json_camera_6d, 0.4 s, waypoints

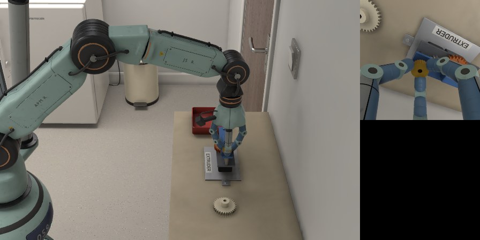R 134 78 1298, 1 83 55, 9 -55 83, 20, tips 0 -18 146, 15 10 146, -15 9 147. Base. Camera 890, 0 -83 -55
{"arm": {"position": [0.134, 0.078, 1.298], "rotation": [-0.996, -0.044, 0.078, 0.089, -0.551, 0.830], "gripper": 0.020, "thumb": [0.000, -0.018, 0.146], "index": [0.015, 0.010, 0.146], "middle": [-0.015, 0.009, 0.147]}, "base": [0.000, 0.000, 0.000]}

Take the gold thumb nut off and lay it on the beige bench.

{"arm": {"position": [0.134, 0.076, 1.295], "rotation": [-0.713, 0.389, -0.583, -0.701, -0.388, 0.599], "gripper": 0.005, "thumb": [0.000, -0.007, 0.141], "index": [0.002, 0.001, 0.138], "middle": [0.002, 0.000, 0.137]}, "base": [0.000, 0.000, 0.000]}
